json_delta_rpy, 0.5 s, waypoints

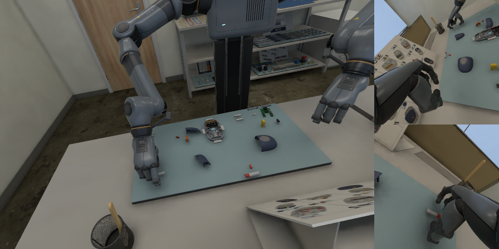R 645 -359 775, 4 2 -100, 100 8 4, 30, tips 17 14 109, 27 79 110, 6 44 75, -13 40 67. L 560 159 876, 0 0 -100, -70 71 0, 4, tips 18 -32 108, 25 -61 109, 6 -43 74, -13 -40 67. Base. Camera 992 -180 1259, -77 -11 -63, -3 99 -14

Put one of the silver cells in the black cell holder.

{"right": {"position": {"x": -0.1, "y": 0.6, "z": -4.2}, "rotation": {"roll": -0.1, "pitch": -0.1, "yaw": 0.0}, "grip": 0.31, "thumb": {"thumb_x": 0.0, "thumb_y": 2.4, "thumb_z": -0.5}, "index": {"index_x": -0.1, "index_y": -2.5, "index_z": -0.5}, "middle": {"middle_x": 0.0, "middle_y": 0.1, "middle_z": -0.7}, "ring": {"ring_x": -0.1, "ring_y": 0.2, "ring_z": -0.9}}, "left": {"position": {"x": -1.2, "y": -0.8, "z": 0.6}, "thumb": {"thumb_x": 0.0, "thumb_y": -0.7, "thumb_z": 0.0}, "index": {"index_x": 0.4, "index_y": 0.0, "index_z": 0.0}, "middle": {"middle_x": 0.0, "middle_y": 0.0, "middle_z": 0.1}, "ring": {"ring_x": -0.1, "ring_y": -0.5, "ring_z": 0.0}}}
